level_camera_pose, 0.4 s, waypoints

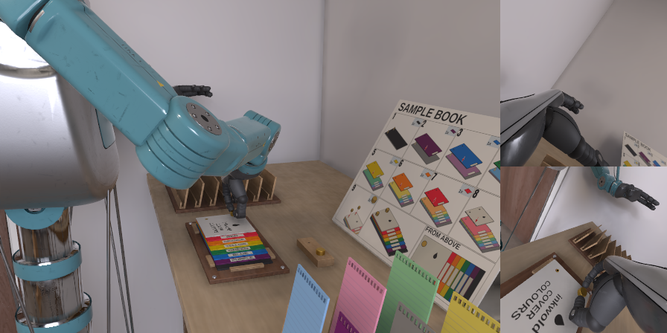R -33 355 940, 1 100 -1, -33 1 94, 10, tips 18 29 106, 19 64 108, 7 44 65. L -154 143 1241, 75 6 -66, -63 34 -70, 96, tips 15 12 123, 21 -106 124, 4 -106 125. Base. Camera 384, 0 25 97, 100 1 0
R492589485501600499467501594010t500500500i500500500m500500500 L461536560575506434437534430096t500500500i500500500m500500500 B500500500

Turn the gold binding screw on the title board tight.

R491589485500600500403500526010t499500500m500500508 B499500500
